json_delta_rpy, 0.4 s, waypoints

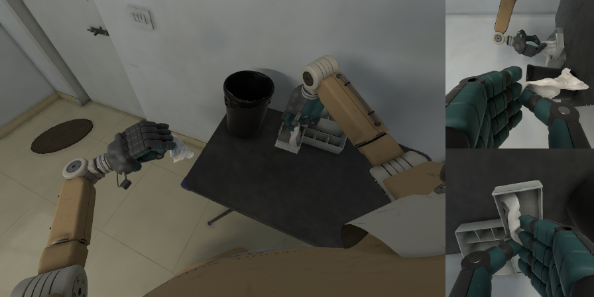R 500 -509 919, 18 -24 -95, 81 58 1, 0, tips 0 -9 179, 43 8 184, 14 8 184, -14 8 184, -43 8 184. L 524 9 991, 6 -99 11, -2 -12 -99, 0, tips 0 11 179, 43 -7 184, 14 -7 184, -14 -6 183, -43 -6 183. Camera 89 -29 1488, 55 -20 -81, -35 -94 0

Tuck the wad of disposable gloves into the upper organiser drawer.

{"right": {"position": {"x": -2.1, "y": -2.3, "z": -20.0}, "rotation": {"roll": 2.1, "pitch": 1.4, "yaw": 3.2}, "thumb": {"thumb_x": 0.0, "thumb_y": 24.3, "thumb_z": -13.1}, "index": {"index_x": 0.0, "index_y": -13.0, "index_z": -6.0}, "middle": {"middle_x": 0.0, "middle_y": -13.1, "middle_z": -6.0}, "ring": {"ring_x": 0.0, "ring_y": -12.9, "ring_z": -6.0}, "little": {"little_x": 0.0, "little_y": -12.9, "little_z": -6.0}}, "left": {"position": {"x": 0.0, "y": 0.2, "z": 0.0}, "rotation": {"roll": -0.1, "pitch": 0.0, "yaw": 0.0}, "thumb": {"thumb_x": 0.0, "thumb_y": -25.3, "thumb_z": -13.8}, "index": {"index_x": 0.0, "index_y": 11.1, "index_z": -5.7}, "middle": {"middle_x": 0.0, "middle_y": 11.2, "middle_z": -5.8}, "ring": {"ring_x": 0.0, "ring_y": 11.1, "ring_z": -5.7}, "little": {"little_x": 0.0, "little_y": 11.1, "little_z": -5.7}}}
